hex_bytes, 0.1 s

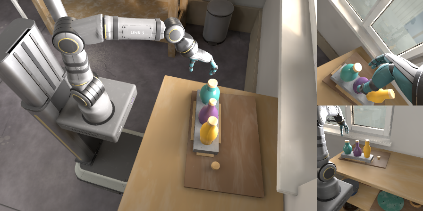R 137 666 567, 2 100 0, 99 -2 -16, 62, tips 13 2 105, 18 77 106, 3 76 106. Base. Camera 925, -3 85 53, 100 4 0

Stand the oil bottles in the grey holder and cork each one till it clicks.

done
